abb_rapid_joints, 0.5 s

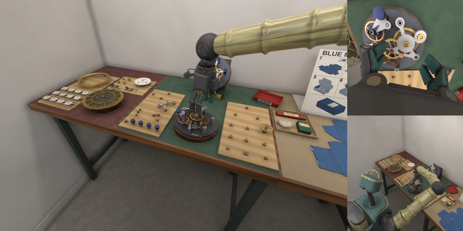R joints 130 24 59 102 -56 -74 2, 694 -10 86, 0 -1 -100, 87 -49 0, 91. Torso joints 458. Base. Camera 135 14 452, 78 14 -61, 17 -99 0
MoveAbsJ [130.2,24.2,58.8,102.4,-55.9,-73.6,2.0], vmax, fine, tool0;
g_MoveTo 91.2;
Set_torso [458.2];
Set_base [0.0,0.0,0.0];

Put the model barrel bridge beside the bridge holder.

MoveAbsJ [129.5,23.9,57.7,103.3,-56.7,-71.9,2.6], vmax, fine, tool0;
Set_base [0.1,0.0,0.0];
